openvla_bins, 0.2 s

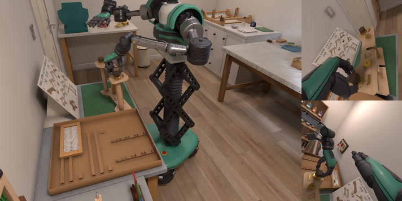R -258 -362 1156, -7 99 11, -18 9 -98, 30, tips 55 104 74, 27 144 97, 4 154 101, -17 145 98, -40 124 85. L -188 -150 1127, 3 84 55, 89 22 -39, 29, tips 14 -24 124, 23 -70 126, 6 -66 125, -10 -42 56, -22 -42 51. Base. Camera 750, 0 -84 -54

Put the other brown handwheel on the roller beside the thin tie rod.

128 128 128 128 128 128 79 128 128 128 128 128 128 128 128 128 128 128 128 128 128 128 128 130 129 128 128 128 38 128 128 128 128 128 128 128 128 128 128 128 128 128 128 128 128 128 128
